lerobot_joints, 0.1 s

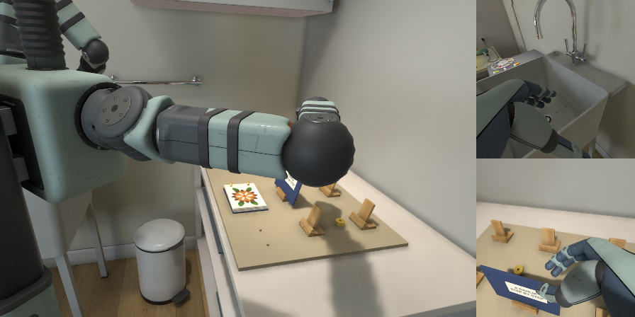R joints 138 87 42 113 46 12 3, 510 -375 157, 41 63 -66, 62 -72 -30, 19, tips 13 23 104, 20 55 105, 6 55 105, -8 34 55. L joints 166 12 15 144 71 -14 124, 348 396 265, 53 35 -77, 55 -83 0, 81, tips 13 10 103, 18 -89 104, 3 -89 105, -11 -90 102. Torso joints 705. Base. Camera -233 -599 472, 79 48 -38, 53 -85 4
{"right_j1.pos": 138.3, "right_j2.pos": 87.1, "right_j3.pos": 42.0, "right_j4.pos": 113.4, "right_j5.pos": 46.3, "right_j6.pos": 12.3, "right_j7.pos": 2.9, "right_grip.pos": 24, "right_thumb_x.pos": 12.6, "right_thumb_y.pos": 23.3, "right_thumb_z.pos": 104.5, "right_index_x.pos": 19.6, "right_index_y.pos": 55.4, "right_index_z.pos": 105.4, "right_middle_x.pos": 5.6, "right_middle_y.pos": 55.2, "right_middle_z.pos": 105.0, "right_ring_x.pos": -8.2, "right_ring_y.pos": 33.8, "right_ring_z.pos": 55.5, "left_j1.pos": 166.0, "left_j2.pos": 11.8, "left_j3.pos": 15.5, "left_j4.pos": 143.8, "left_j5.pos": 70.7, "left_j6.pos": -14.1, "left_j7.pos": 123.7, "left_grip.pos": 100, "left_thumb_x.pos": 12.6, "left_thumb_y.pos": 10.3, "left_thumb_z.pos": 103.3, "left_index_x.pos": 17.8, "left_index_y.pos": -89.0, "left_index_z.pos": 104.3, "left_middle_x.pos": 3.3, "left_middle_y.pos": -89.5, "left_middle_z.pos": 105.3, "left_ring_x.pos": -10.6, "left_ring_y.pos": -90.1, "left_ring_z.pos": 102.1, "t1.pos": 704.9, "forward.pos": 0.0, "left.pos": 0.0, "turn_left.pos": 0.0}

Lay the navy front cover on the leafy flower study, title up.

{"right_j1.pos": 136.7, "right_j2.pos": 89.9, "right_j3.pos": 40.5, "right_j4.pos": 114.2, "right_j5.pos": 39.5, "right_j6.pos": 15.1, "right_j7.pos": -3.3, "right_grip.pos": 24, "right_thumb_x.pos": 12.7, "right_thumb_y.pos": 23.7, "right_thumb_z.pos": 104.4, "right_index_x.pos": 19.6, "right_index_y.pos": 55.0, "right_index_z.pos": 105.4, "right_middle_x.pos": 5.6, "right_middle_y.pos": 54.8, "right_middle_z.pos": 105.0, "right_ring_x.pos": -7.9, "right_ring_y.pos": 33.8, "right_ring_z.pos": 54.9, "left_j1.pos": 165.9, "left_j2.pos": 11.8, "left_j3.pos": 15.4, "left_j4.pos": 143.8, "left_j5.pos": 70.7, "left_j6.pos": -14.0, "left_j7.pos": 123.6, "left_grip.pos": 100, "left_thumb_x.pos": 12.6, "left_thumb_y.pos": 10.3, "left_thumb_z.pos": 103.3, "left_index_x.pos": 17.8, "left_index_y.pos": -89.0, "left_index_z.pos": 104.3, "left_middle_x.pos": 3.3, "left_middle_y.pos": -89.5, "left_middle_z.pos": 105.3, "left_ring_x.pos": -10.6, "left_ring_y.pos": -90.1, "left_ring_z.pos": 102.1, "t1.pos": 705.0, "forward.pos": -0.1, "left.pos": 0.0, "turn_left.pos": 0.0}
